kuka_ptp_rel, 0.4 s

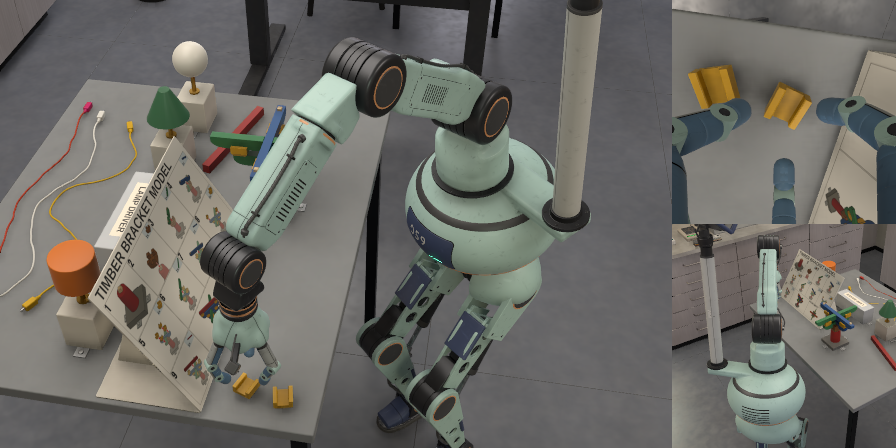R joints -13 41 76 -3 54 83, 565 140 64, 0 0 -100, 37 -93 0, 56, tips 0 -36 147, 31 18 147, -32 18 146. Torso joints 249. Base. Camera 955 967 1225, -42 -60 -68, -82 58 -1

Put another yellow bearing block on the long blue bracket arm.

PTP_REL {A1 -0.25, A2 0.66, A3 -0.99, A4 -0.44, A5 0.35, A6 0.95}
GRIP(56.0)
